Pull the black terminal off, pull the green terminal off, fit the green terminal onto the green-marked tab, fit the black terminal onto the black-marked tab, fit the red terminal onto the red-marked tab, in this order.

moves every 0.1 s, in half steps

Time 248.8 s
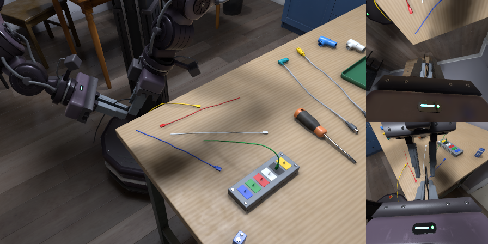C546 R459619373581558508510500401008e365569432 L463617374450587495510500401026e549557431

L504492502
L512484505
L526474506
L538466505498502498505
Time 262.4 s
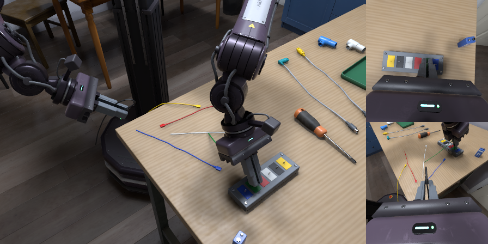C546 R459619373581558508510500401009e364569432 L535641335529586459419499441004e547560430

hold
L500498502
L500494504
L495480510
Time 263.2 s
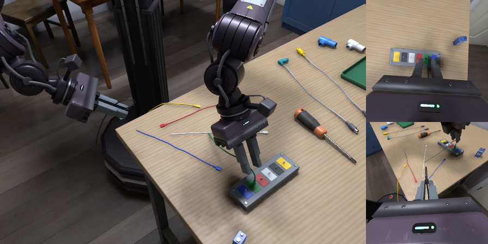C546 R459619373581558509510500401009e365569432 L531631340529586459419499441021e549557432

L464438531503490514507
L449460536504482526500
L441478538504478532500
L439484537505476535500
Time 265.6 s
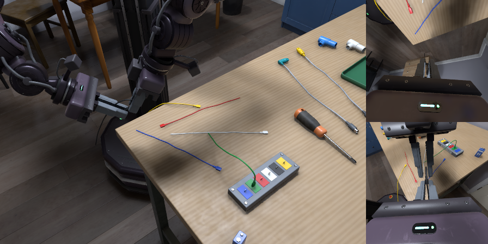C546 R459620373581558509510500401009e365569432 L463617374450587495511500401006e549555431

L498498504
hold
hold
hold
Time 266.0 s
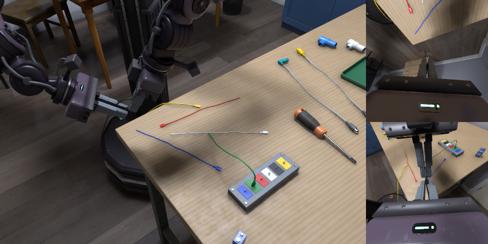C546 R459620373581558509511500401009e365569432 L463617374450587495511500401004e549555431

hold
hold
R498498502500502500519
hold
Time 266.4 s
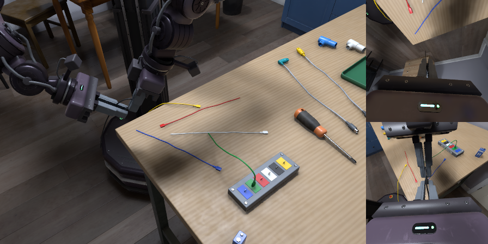C546 R459619373581558509510500401009e365569432 L463616374450587495511500401004e549555431

hold
hold
R500498504
hold
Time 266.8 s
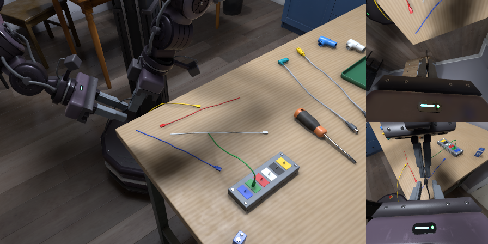C546 R459619373581558508510500400028e365569432 L463617374450587495510501401004e549555431

R498498504
R490494503
R478490502 L500498502498502500500
R460486501 L508500501496504498500
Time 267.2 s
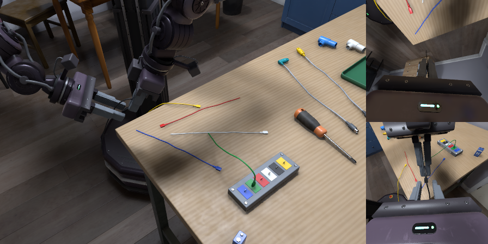C546 R457619373581558508510500400028e363569433 L464617374450587495510500400004e549555431

R442482504 L518500497494506494500
R429478517 L533502492489508489500
R424478528 L549504490485514483500
R429482531 L567506487482520477500
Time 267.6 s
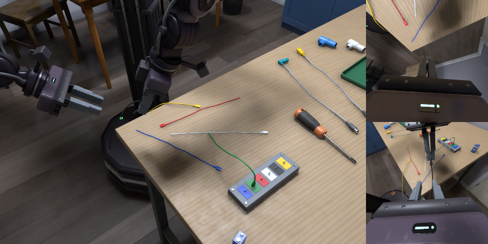C546 R443615375581558508509500400028e350568437 L471617372457590492502492400004e550553433

R444486528 L580506482478522474500
R462490521 L586508478476524472500
R479492514 L588508479478526470500
R489496507 L586506480480526468500
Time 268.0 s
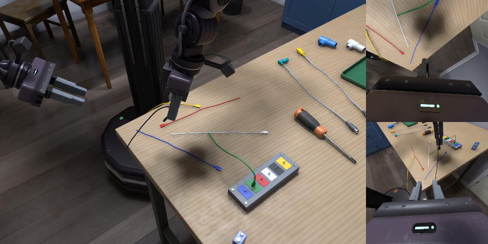C546 R434612380581558508510500400028e342568441 L490619367474595482480477405004e553551437

L584506480482524469500
L584506480484524469500
L584506480484526467500
L586504480487526465500
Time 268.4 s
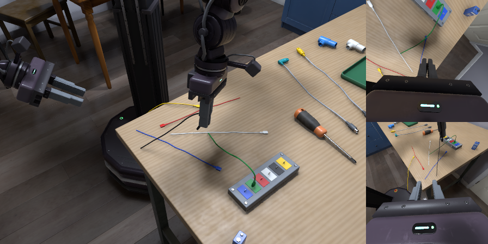C546 R433612380581558508510500400028e342568441 L509621362493596474456473414004e555550440

L586504480489526465500
L586504480489526465500
L584504482491526465500
L584502482493524463500
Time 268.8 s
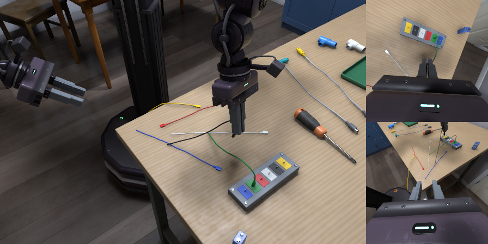C546 R433612380581558508510500400028e342568441 L528623357512593466433482427004e557549444

L582504480495524463500
L578514478496522468500
L568524477496516474500
L546536475497510484500
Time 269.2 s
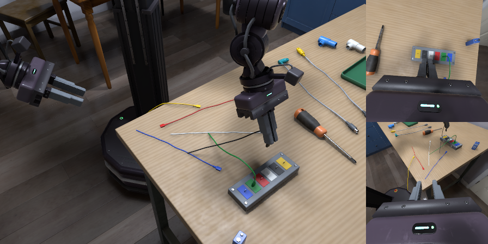C546 R433612380581558508510500400028e342568441 L546626352528587460420498440004e558549445

L526542478e490510479
R498500504 L511538483e490508479
L505526488e491506483
L504518494
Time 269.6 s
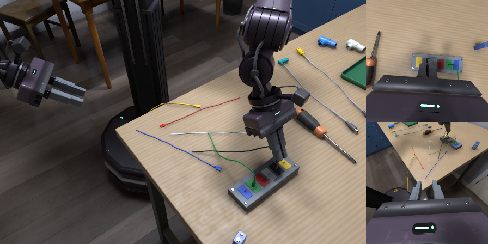C546 R433613380581558508510500400028e342568441 L550635347530586459419500441004e556551442

L502508496
L500504500
hold
hold
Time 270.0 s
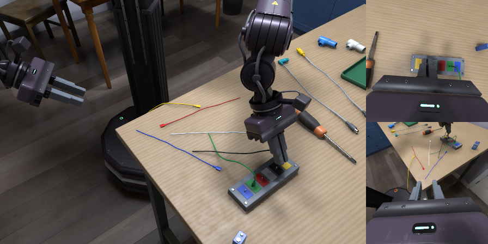C546 R433613380581558508510500400028e342568441 L550637346530586459419500441004e556551441

hold
hold
L500498502502500502500
L500498502506500504500
L498498502509500509500
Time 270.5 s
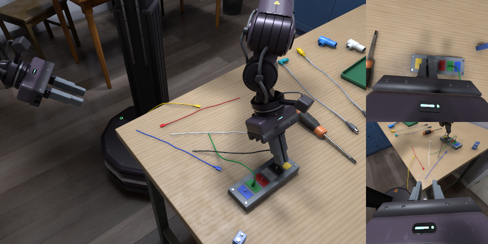C546 R433612380581558508510500400028e342568441 L551637346528588462419500441004e555551441

L498498502513500511500
L498498502513500509500
L498500504510500507500
L498500504
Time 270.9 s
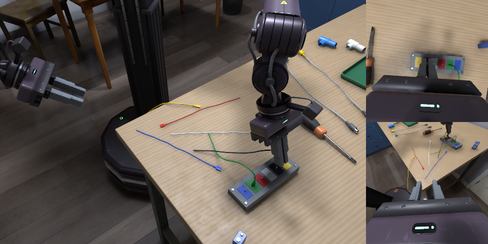C546 R433613380581558508510500400028e342568441 L550637346521593469419499441004e554552438

L500500502
L500502502
L500504504
L500506504
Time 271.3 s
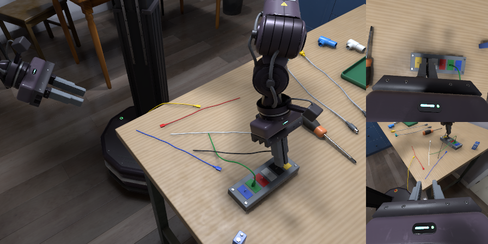C546 R433612380581558508510500400028e342568441 L551638346522593469419499441004e553552437

L500510504502500500500
L500514504
L502516504504500498500
L502518504
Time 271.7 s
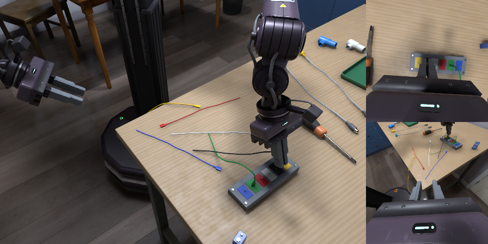C546 R433612380581558508510500400028e342568441 L551639346522593470420500441004e553553436

hold
hold
L502520504
L502522504
L504528504
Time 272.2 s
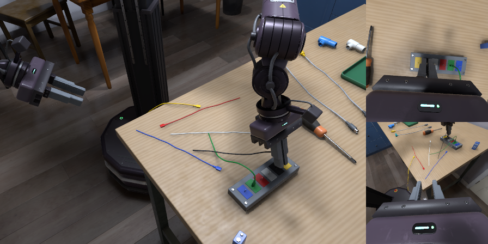C546 R433612380581558508510500400028e342568441 L551639346522593470420500441004e552553436

L506532504504502500500
L504532506
L506534506
hold
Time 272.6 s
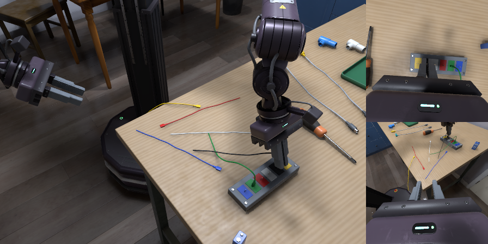C546 R433612380581558508510500400028e342568441 L551639346522593470419500441004e552553435

hold
hold
L501532510
L501534512
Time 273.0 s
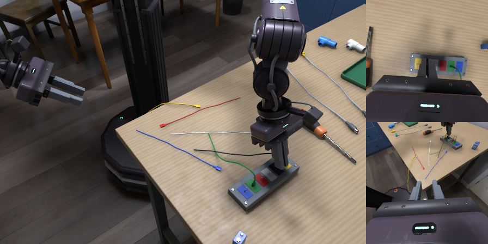C546 R433612380581558508510500400028e342568441 L551639346522593470419500441004e552553436

L499534514
L499534516
hold
L499532514
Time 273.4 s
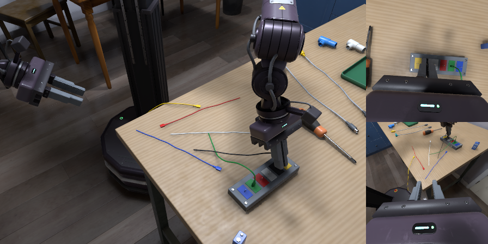C546 R433612380581558508510500400028e342568441 L551640346522592469419500441004e553553436

hold
hold
L497532516508502503500
L497534518
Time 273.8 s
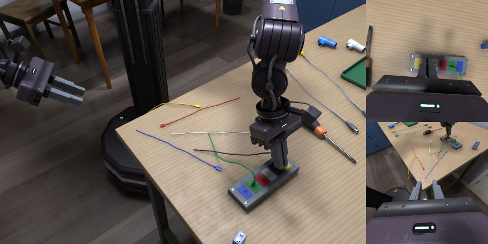C546 R433612380581558508510500400028e342568441 L551640346522592469419500441004e553553436

L497534518
L497526518508500501500
hold
hold
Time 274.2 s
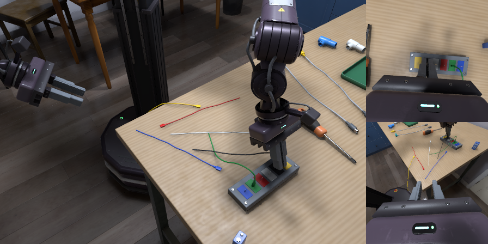C546 R433612380581558508510500400028e342568441 L551641346522593470420500441004e553553436

L497516512504502500500
L497506510502502500500
L498498506500500502500
L498490504498500500500
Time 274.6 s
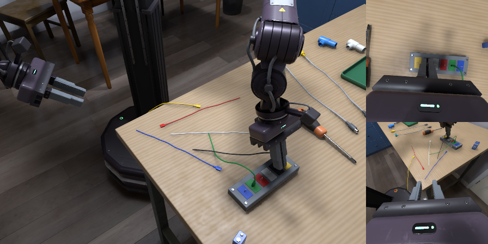C546 R433613380581558508510501400028e342568441 L551641346522593469419499441004e553553437

L496488504498500500500
hold
hold
L498494506
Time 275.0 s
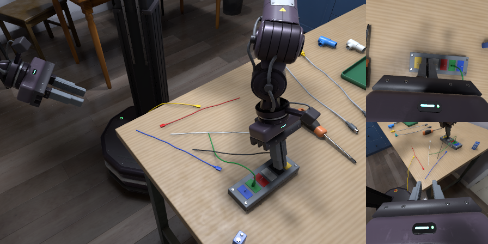C546 R433612380581558508510501400028e342568442 L551641346522592469419499441004e553553438

hold
hold
hold
L498494504500500500517
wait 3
